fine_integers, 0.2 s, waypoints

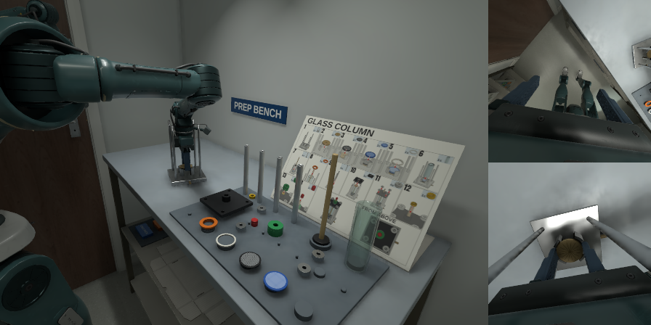R 515 -246 53, 0 0 -100, -80 -60 0, 46. L 393 137 338, 0 0 -100, 0 -100 0, 110. Base. Camera -298 -676 412, 91 22 -36, 25 -97 3
51470,-24612,5329,28056,-14051,2,4630,39285,13731,33850,31415,19,4,11000,0,0,0

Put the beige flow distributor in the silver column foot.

51349,-24541,5144,28082,-14041,-8,3630,39310,13740,33836,31414,18,1,11000,-3,2,1
